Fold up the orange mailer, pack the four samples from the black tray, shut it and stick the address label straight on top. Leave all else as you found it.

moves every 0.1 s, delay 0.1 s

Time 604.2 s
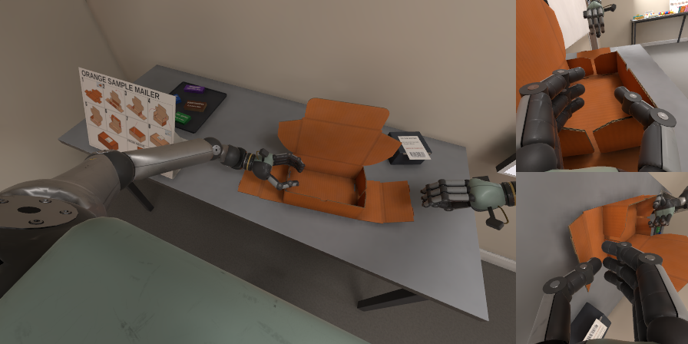C555 R624639330425562524441421519001t500490644i523509647m500509647r477509646e634552251 L531648355595508469468522408038t500526644i523470647m500469647r477468647e415598326 E524554

hold
hold
Rt500499500 Lr500500501
Lm500499500
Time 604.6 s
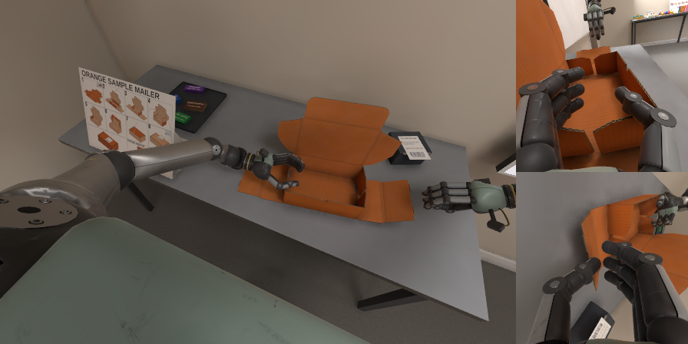C555 R626641330425562524441422519002t500490645i523509647m500509647r477509646e633554253 L531648355595508469468522408039t500526644i523469647m500469647r477468646e415598326 E524554

hold
B500499501
B500498502
L496513496501501499500 B501495504
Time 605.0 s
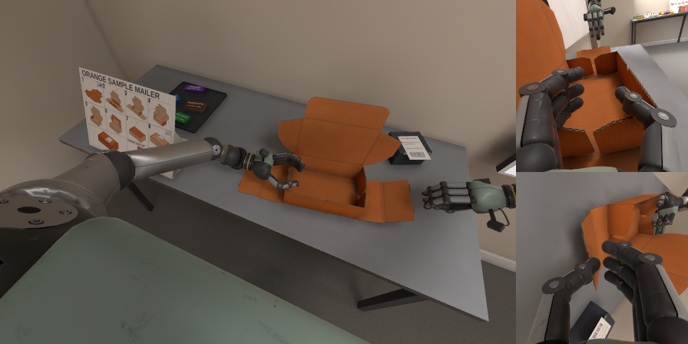C555 R626641330426562524441422519003t500489645i523509647m500509647r477509646e633554253 L531648355595508469468522408040t500526644i523469647m500468647r477467647e415598326 E524554

L496513497 B501493506
L496513497501501498500 B501491508
L496513497502501498500 B501490509
L495513497501502498500 B502489510
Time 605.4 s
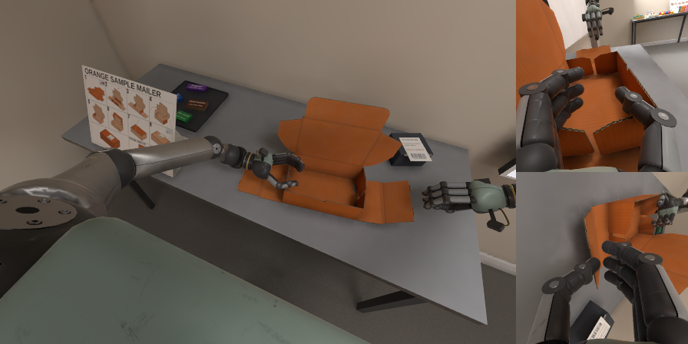C555 R626641330426562524441422519003t500489645i523509647m500509647r477509646e633554252 L530648355594508468467522408040t500526644i523469647m500468647r477467647e415598327 E524554

L495513497501502499500 B502487511
L495513498501502499500 B502486512
L495513498501503498500 B502485513
L495513498501503498500 B502485513
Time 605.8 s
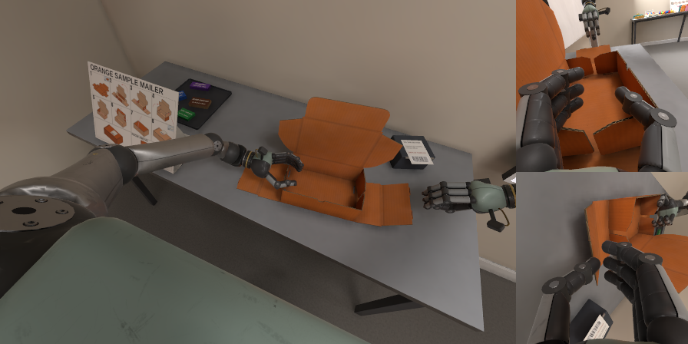C555 R626641330426562524441422519003t500489645i523509647m500509647r477509646e633554253 L529648356593508463463522410040t500526644i523469647m500468647r477467647e418596329 E524554

L495513498501502498500 B502485513
L494513498501502498500 B502484514
L494513498501503498500 B502484514
L495513498 B502484513
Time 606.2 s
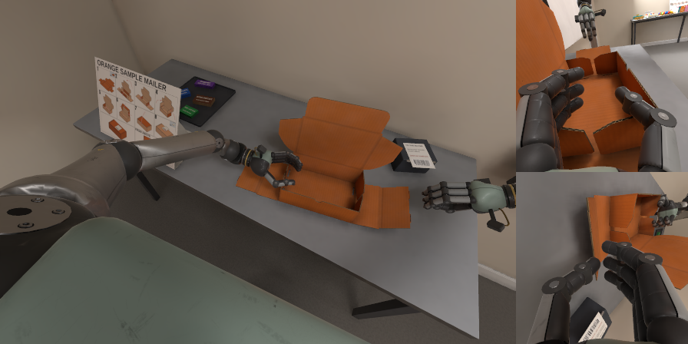C555 R626641330426562524441422519003t500489645i523509647m500509647r477509646e632554252 L528648356591508460459522411040t500526644i523469647m500468647r477467647e419595331 E524554

L495513498501502498500 B502485513
L494513498501502498500 B502485513
R499500500 L495513498501502498500 B502487511
L495513498501502498500 B502488510
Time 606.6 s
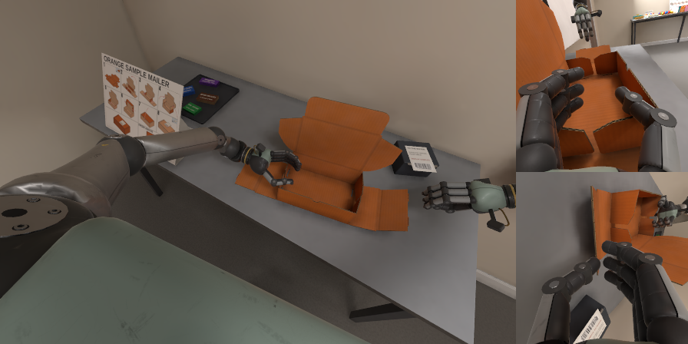C555 R626641330426562524441422519003t500489645i523509647m500509647r477509646e632554252 L527648357590508457456522413040t500527644i523469647m500468647r477467647e421593333 E524554

B501490509
L495513498501501498500 B501491508
B501493507
L496513497501501498500 B501495505
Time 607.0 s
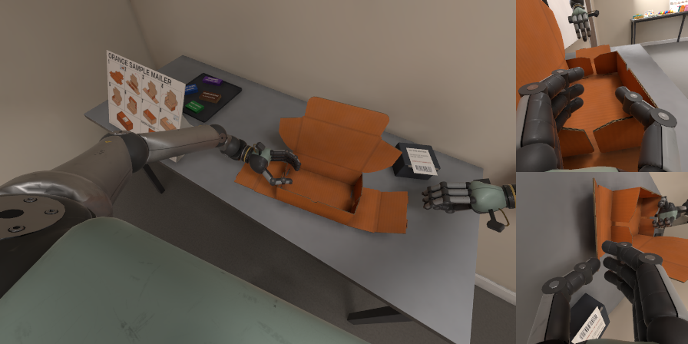C555 R626641330426562524441422519003t500489645i523509647m500509647r477509646e633554253 L527648357589508454454522414041t500527644i523469647m500468647r477467647e424592335 E524554

B500496503
hold
hold
hold
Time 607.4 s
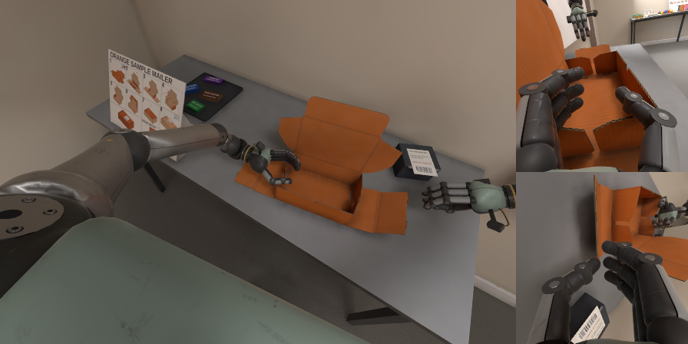C555 R626641330426562524441422519003t500489645i523509647m500509647r477509646e633554253 L527648358588508453453522415041t500527644i523469647m500468647r477467647e424591335 E524554

hold
L499500500500500500500
hold
R498506497500501500500
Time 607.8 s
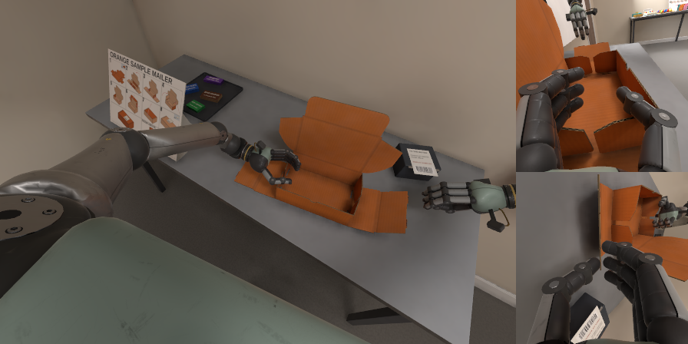C555 R626641330426562524441422519003t500489645i523509647m500509647r477509646e633554252 L527647357588510453452520415044t500530644i523469647m500468647r477467647e424590335 E524554

R495517491500503500500
R493525488500505500500
R494526489500505500500
R494526489500505500500
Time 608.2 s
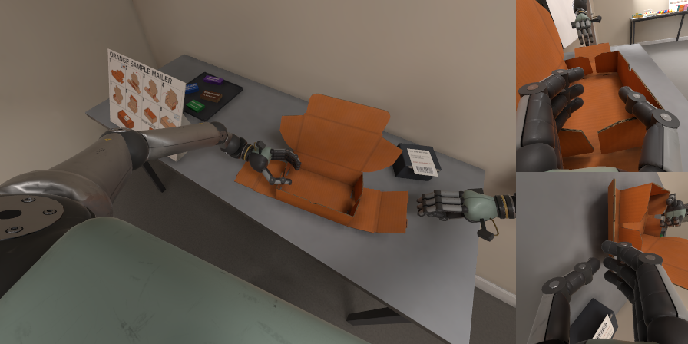C555 R624649327427562528442422522003t500489645i523509647m500509647r477509646e634557248 L527647357588509453452521415045t500531645i523469647m500468647r477467647e424591335 E524554

R494524490500504500500
R496518492501503500500
R497510495
R498504498500501500500
